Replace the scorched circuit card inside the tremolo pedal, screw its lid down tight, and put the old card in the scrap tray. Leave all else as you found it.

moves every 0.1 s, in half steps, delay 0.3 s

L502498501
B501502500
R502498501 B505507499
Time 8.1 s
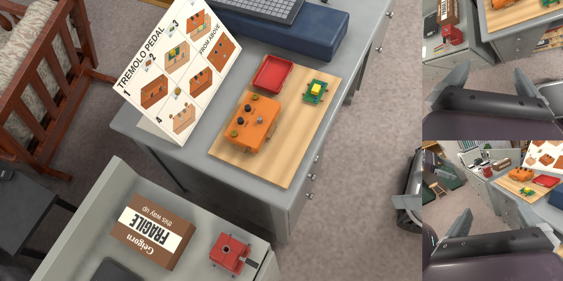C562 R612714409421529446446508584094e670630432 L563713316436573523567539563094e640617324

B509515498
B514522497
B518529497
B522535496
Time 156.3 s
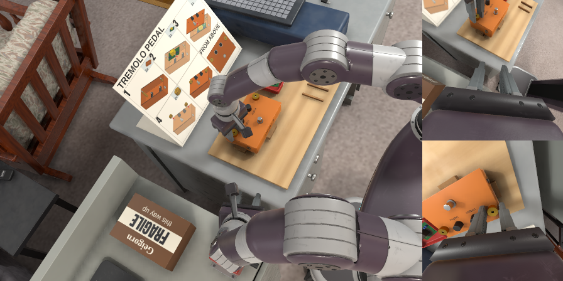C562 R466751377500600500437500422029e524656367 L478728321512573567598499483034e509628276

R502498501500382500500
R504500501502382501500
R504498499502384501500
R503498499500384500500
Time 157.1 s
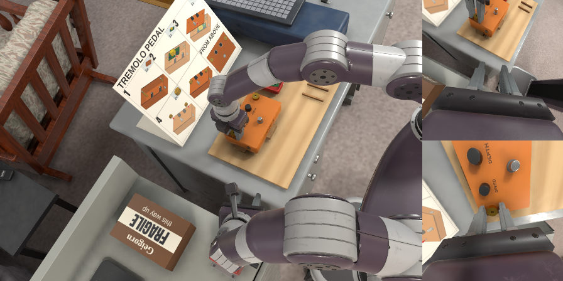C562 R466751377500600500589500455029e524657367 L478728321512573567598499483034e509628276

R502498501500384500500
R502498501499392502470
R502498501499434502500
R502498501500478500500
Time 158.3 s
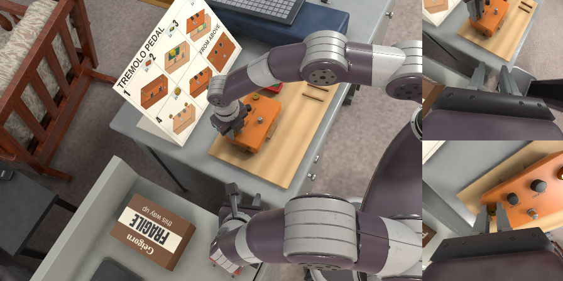C562 R466751378500600500583500556019e524657367 L478728321512573567598499483034e509628276

R502498501500618500500
R502498501498616499500
R502498501498618499500
R502498501498618499500
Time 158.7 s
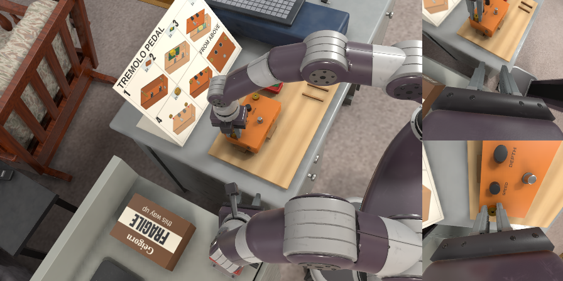C562 R466751378500600500595500470019e524657367 L478728321512573567598499483034e509628276

R502498501497618501500
R502498501499616502500
R502498501498616499500
R502498501498618499500
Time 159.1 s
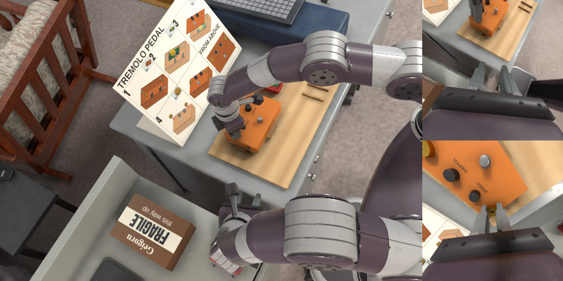C562 R466751378500600500536500407019e524657367 L478728321512573567598499483034e509628276

R502498501499616502500
R502498501499616502500
R502498501499616502500
R502498501499618502500
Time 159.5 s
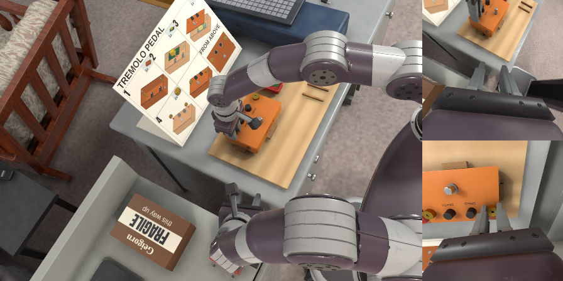C562 R466751378500600500450500413019e524657367 L478728321512573567598499483034e509628276

R502498501499618502500
R502498501499616502500
R502498501499616502500
R502498501499618502500
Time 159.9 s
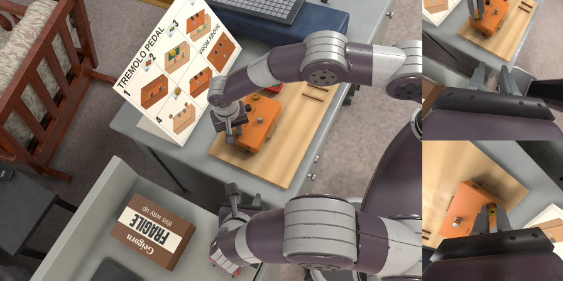C562 R466751377500600500401500485019e524657367 L477728321512573567598499483034e509628276

R502498501499618502500
R502498501499612502500
R502498501500592500500
R504498501500570500500
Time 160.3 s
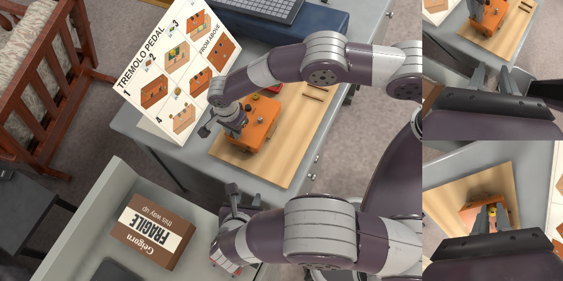C562 R466751378500600500426500567019e524657367 L478728321512573567598499483034e509628276

R504498501500538500500
R504498501500512500500
hold
hold
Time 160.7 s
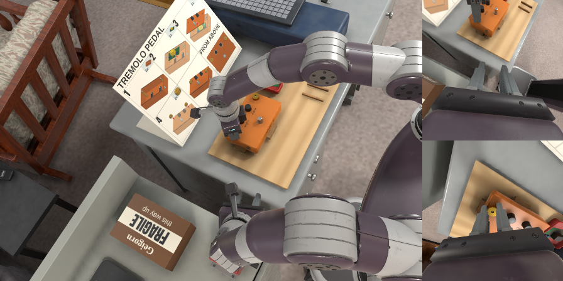C562 R466751378500600500488500599019e524657367 L478728321512573567598499483034e509628276

R502498501500472500511
R502498501500442500500
R503498499500414500500
R503498499500394500500
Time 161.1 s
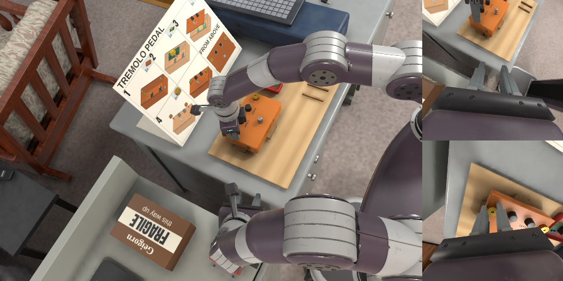C562 R466751378500600500494500600019e524657367 L477728321512573567598499483034e509628276

R502498501500384500500
R502498501500384500500
R502500501500384500500
R502498501500382500500
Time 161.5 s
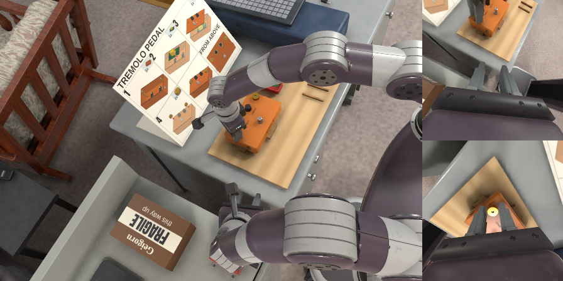C562 R466751377500600501437500578030e524657367 L478728321512573567598499483034e509628276

R502498501500382500500
R503498499500382500500
R503498499500384500500
R502498501500384500500
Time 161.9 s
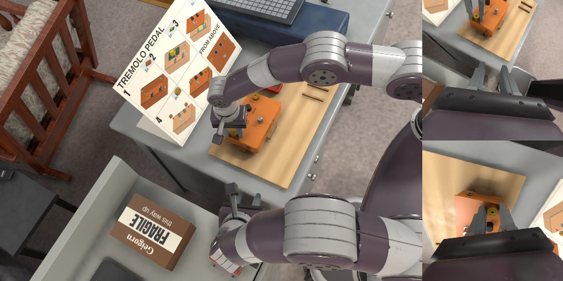C562 R466752378500600500400500500030e524657367 L478728321512573567598499483034e509628276

R502498501500382500500
R504498501500384500500
R504498501500384500500
R502498501500382500500
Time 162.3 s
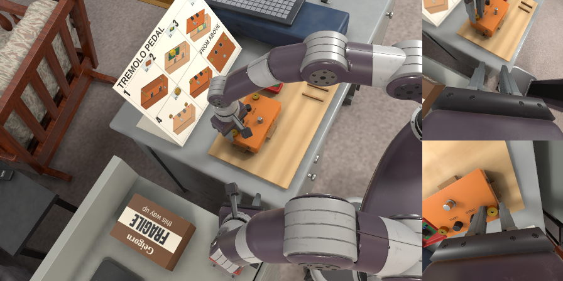C562 R466751377500600500437500422030e524657367 L478728321512573567598499483034e509628276

R503498499502384501500
R503498499502384501500
R502498501500382500500
R502498501500382500500
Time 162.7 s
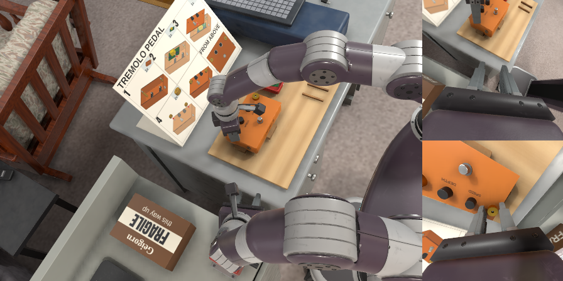C562 R466751378500600500522499402030e524657367 L478728321512573567598499483034e509628276

R502498501500384500500
R502498501500384500500
R502498501501382503500
R502498501501382503500
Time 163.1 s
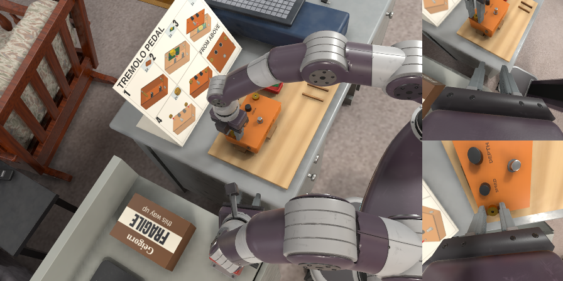C562 R466751378501600500590499456030e524657367 L478728321512573567598499483034e509628276

R503498499500382500500
R503500499500392500470
R502500501500434500500
R502498501499478502500
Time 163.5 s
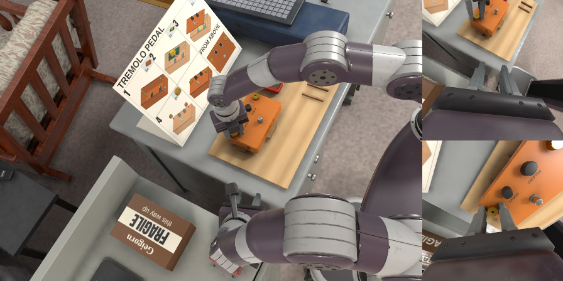C562 R466751378500600500591500542030e524657367 L478728321512573567598499483034e509628276

hold
R502498501500508500500
R502498501500550500500
R502498501500594500500
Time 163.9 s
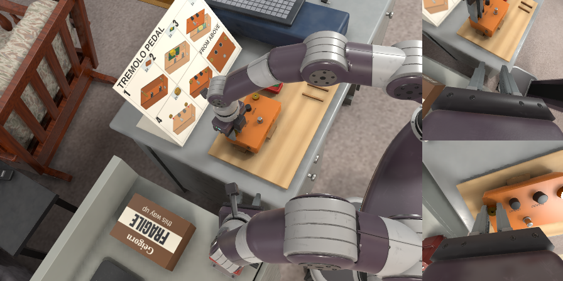C562 R466752377500600500557500582020e524657367 L478728321512573567598499483034e509628276

R502498501500612500500
R502498501500616500500
R502498501500616500500
R502498501500616500500
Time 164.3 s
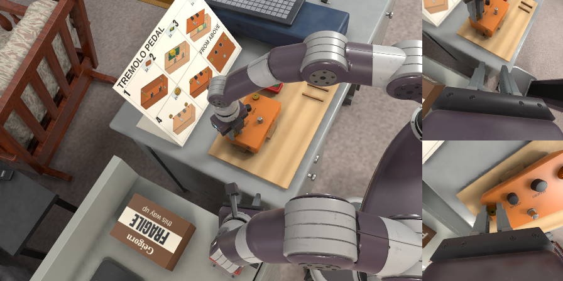C562 R466752377500600500583500556019e524657367 L478728321512573567598499483034e509628276

R502498501498616499500
R502498501498618499500
R502498501498618499500
R502498501500618500500
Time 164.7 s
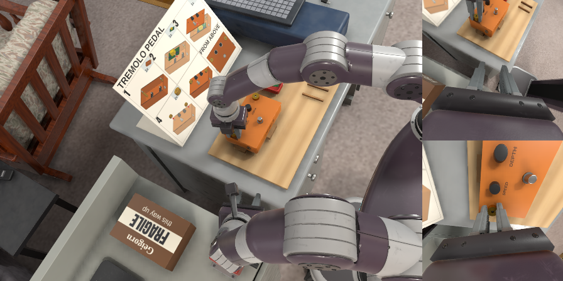C562 R466752377500600500596500470019e524657367 L478728321512573567598499483034e509628276

R502498501500616500500
R502498501497616501500
R503498499497618501500
R503498499498618499500
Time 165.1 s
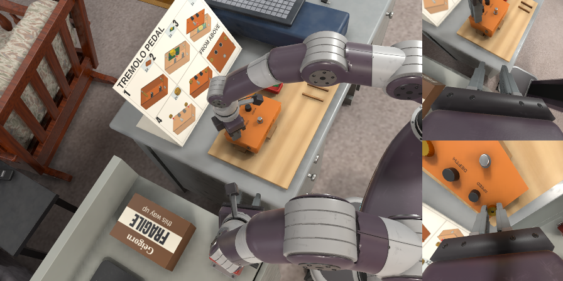C562 R466752378500600500536500407019e524657367 L478728321512573567598499483034e509628276

R503498499498618499500
R503498499499616502500
R503498499499618502500
R503498499497618501500
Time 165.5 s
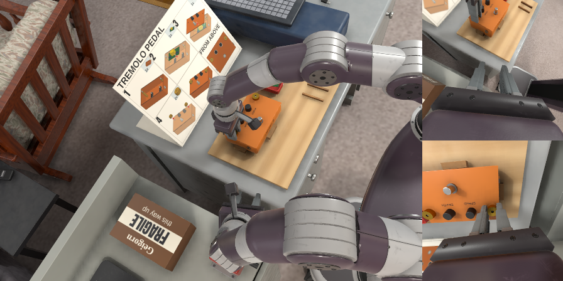C562 R466752378500600500450500413019e524657367 L478728321512573567598499483034e509628276

R503498499497616501500
R503498499499616502500
R503498499500618500500
R503498499499618502500
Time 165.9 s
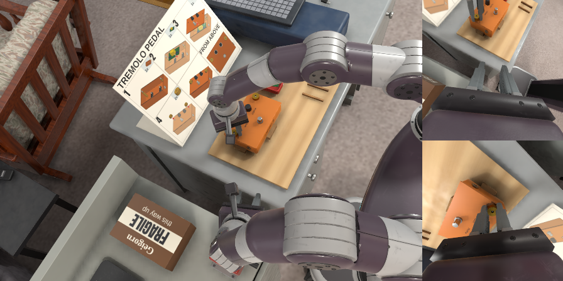C562 R466752378500600500401500485019e524657367 L478728321512573567598499483034e509628276

R503498499499616502500
R503498499500612500500
R502498501498596499500
R502498501499570502500
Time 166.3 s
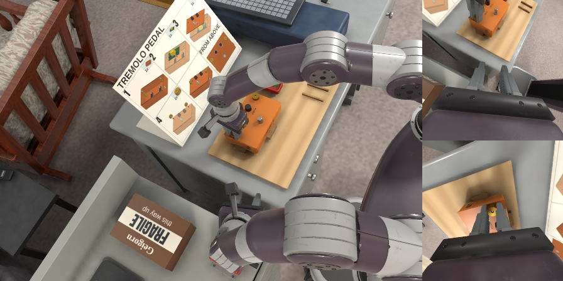C562 R466752378500600500426500567019e524657367 L478728321512573567598499483034e509628276

R502498501499538502500
hold
hold
R500498500500472500510
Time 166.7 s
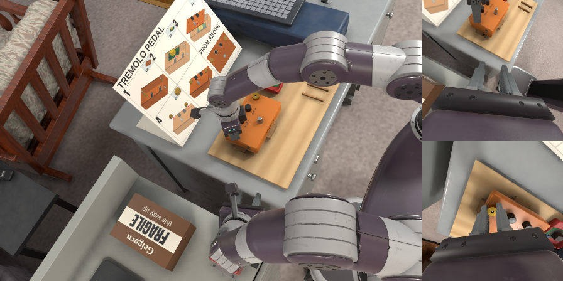C562 R466752378500600500488500599019e524657367 L478728321512573567598499483034e509628276

R500498500500442500500
R501498498500414500500
R503498499500394500500
R502498501500384500500
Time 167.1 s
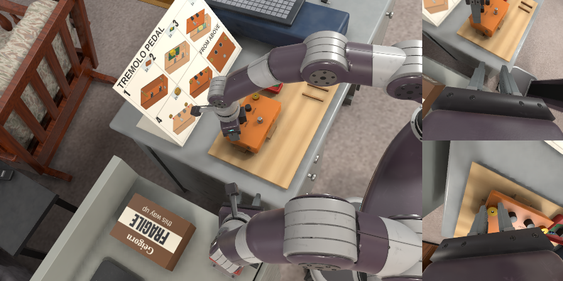C562 R466752378500600501485499599029e524657367 L478728321512573567598499483034e509628276

R502498501500384500500
R502498501500384500500
R502498501500382500500
R502498501500382500500
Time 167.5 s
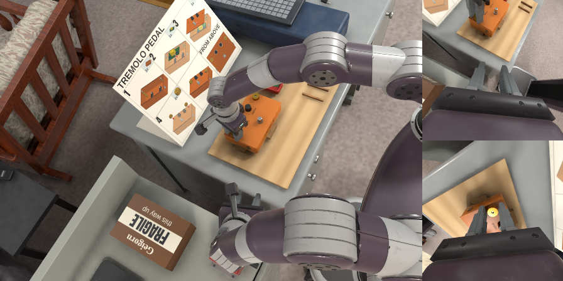C562 R466752377500600501422500562029e524657367 L478728321512573567598499483034e509628276

R502498501500382500500
R503498499500384500500
R504498499500384500500
R504498501500384500500
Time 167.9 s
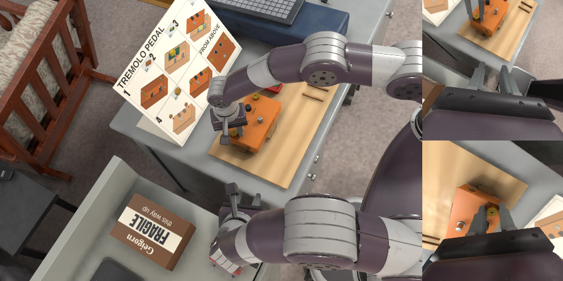C562 R466752377500600500403500477029e524657367 L478728321512573567598499483034e509628276

R502498501500382500500
R502498501500382500500
R502498501502382501500
R502498501502384501500
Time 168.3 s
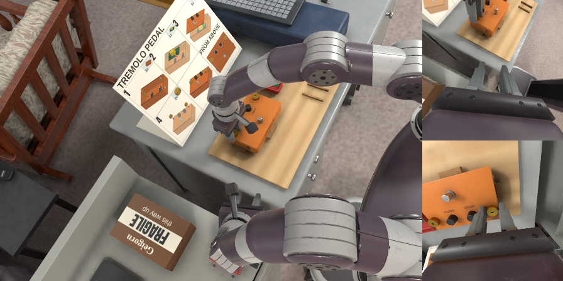C562 R466752377500600500456500410029e524657367 L478728321512573567598499483034e509628276

R503498499500384500500
R503498499500384500500
R502500501500384500500
R502500501502382501500
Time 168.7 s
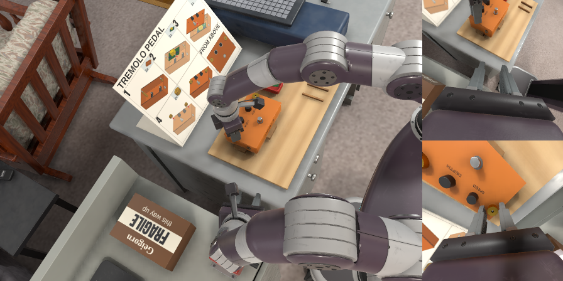C562 R466752378500600500543500410029e524657367 L478728321512573567598499483034e509628276

R502498501501382503500
R504498501500384500500
R504498501500384500500
R502498501500384500500
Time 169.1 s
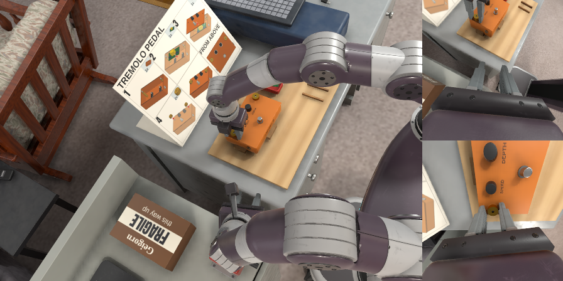C562 R466752377501600500597500477029e524658367 L478728321512573567598499483034e509628276

R502498501500390500471
R503498499499432502500
hold
hold
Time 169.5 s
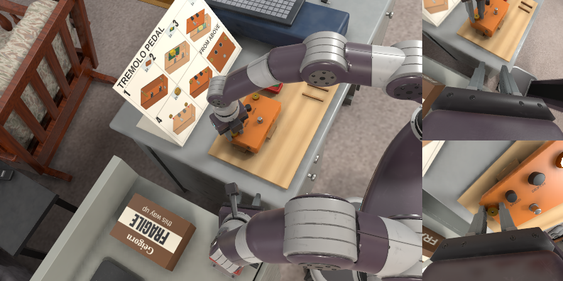C562 R466752378501600500579499561029e524658367 L478728321512573567598499483034e509628276

hold
R503498499500500500500
hold
hold
R503498499500544500500
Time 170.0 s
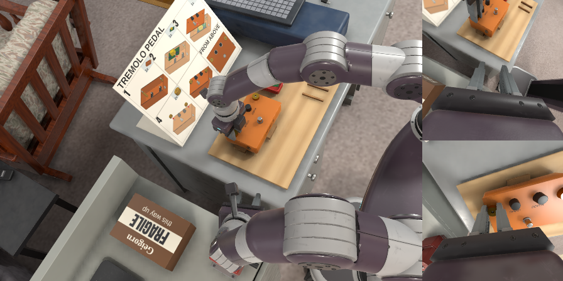C562 R466752378500600500557500582019e524657367 L478728321512573567598499483034e509628276

R503498499500588500500
R503498499500606500500
R501498498500610500500
R501498498500610500500
R501498498500610500500
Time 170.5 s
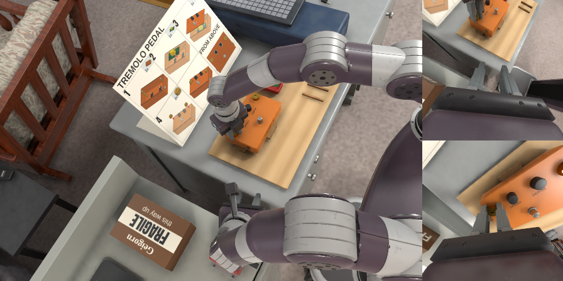C562 R466752378500600500586500551019e524657367 L478728321512573567598499483034e509628276

R501498498500610500500
R501498498499610502500
R501498498499610502500
R501498498497612501500
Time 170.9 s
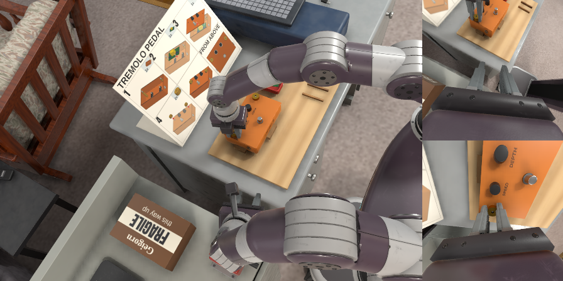C562 R466752378501600500596500471019e524657367 L478728321512573567598500483034e509628276

R501498498497610501500
R500498500499610502500
R500498500498610499500
R500498500497610501500
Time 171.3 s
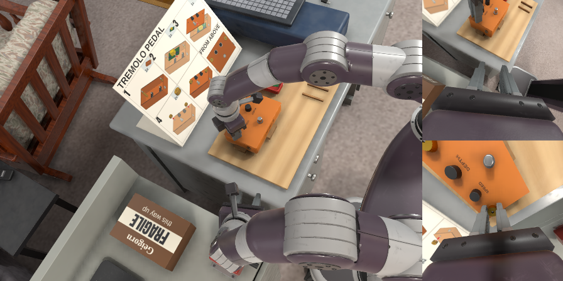C562 R466752378500600500543500410019e524657367 L478728321512573567598499483034e509628276

R500498500499610502500
R500498500499606502500
R500498500499582502500
R500498500499556502500
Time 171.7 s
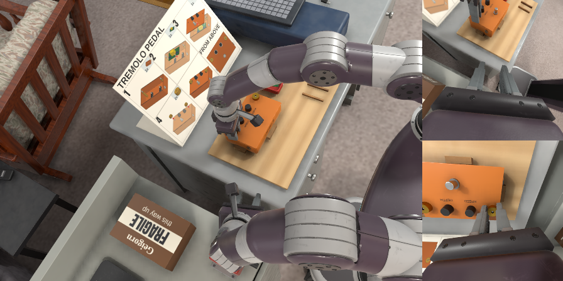C562 R466752377500600500462500408019e524657367 L478728321512573567598499483034e509628276

R500498500499546502500
R500498500499546502500
R500498500499546502500
R500498500499544502500
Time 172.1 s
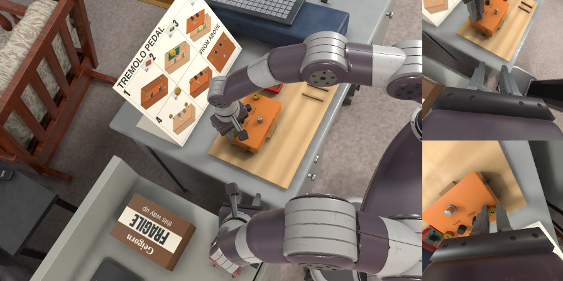C562 R466752377500600500418500443019e524657367 L478728321512573567598499483034e509628276

R500498500499544502500
R500498500499546502500
R500498500499546502500
R500498500499544502500
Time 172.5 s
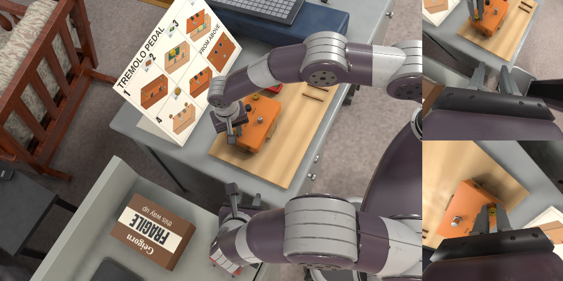C562 R466752377500600500403500474019e524657367 L478728321512573567598499483034e509628276

R500498500499534502500
R500498500499522502500
R500498500499518502500
R502498501500494500500
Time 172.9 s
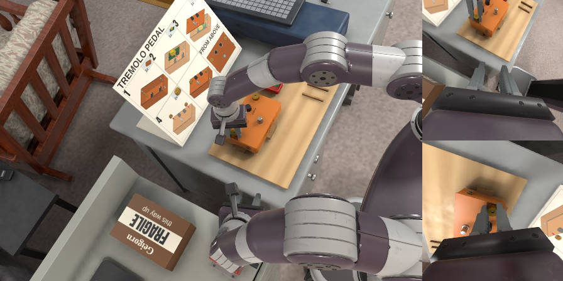C562 R466752377500600500400500507019e524657367 L478728321512573567598499483034e509628276

hold
hold
hold
hold
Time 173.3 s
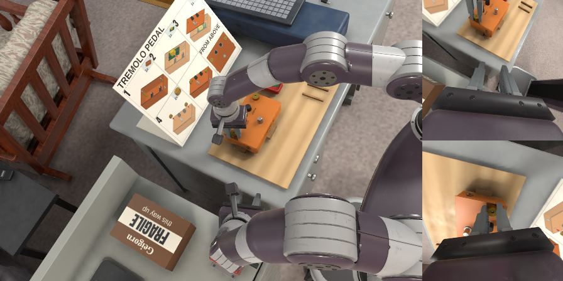C562 R466752377500600500401500511020e524657367 L478728321512573567598499483034e509628276

R502498501500498500515
hold
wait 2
R503488499
R504466499
